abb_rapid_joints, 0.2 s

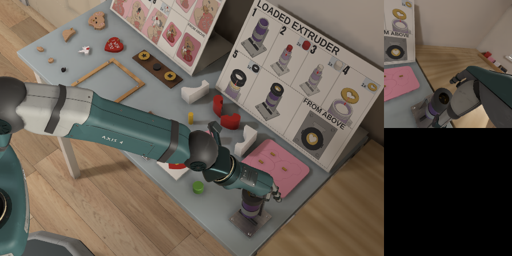R joints 17 24 93 24 20, 673 -159 148, 12 17 -98, 84 -54 1, 72, tips 15 -12 123, 15 106 124, 6 43 74. Torso joints 476. Base. Camera 382 -665 1140, 17 58 -80, 96 -27 1
MoveAbsJ [16.9,24.1,92.5,24.2,19.5], vmax, fine, tool0;
g_MoveTo 71.7;
Set_thumb [15.0,-12.2,122.7];
Set_index [14.8,105.8,123.6];
Set_middle [6.2,43.3,73.5];
Set_torso [475.6];
Set_base [0.0,0.0,0.0];

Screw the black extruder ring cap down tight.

MoveAbsJ [16.8,21.6,95.5,20.8,15.7], vmax, fine, tool0;
g_MoveTo 71.6;
Set_thumb [15.0,-12.5,123.5];
Set_index [14.9,105.9,123.9];
Set_middle [6.2,43.3,73.8];
Set_base [-0.2,0.0,0.0];
